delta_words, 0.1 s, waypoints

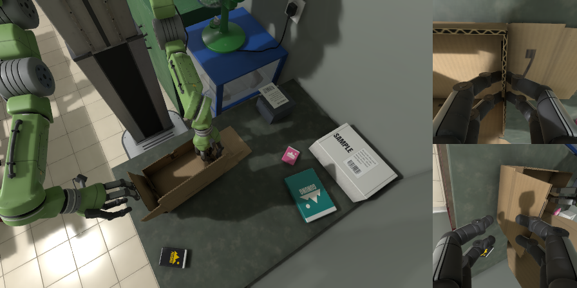R -252 671 118, 59 79 17, 57 -56 60, 32, tips 18 -24 147, 18 24 146, -18 25 147, -18 -24 146. L -2 762 300, 16 96 -21, 81 0 59, 0, tips 18 4 146, 18 -9 146, -18 -6 146, -18 7 146. Base. Camera 799, 2 91 42, 100 -2 0

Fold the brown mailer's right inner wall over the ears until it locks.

R right 19 up 6 away 15 tipaway 0 open 1t500501499i500501500m500500500r500501500 L down 4 tipaway 0t500488494i500518491m500521490r500479490 B500500500
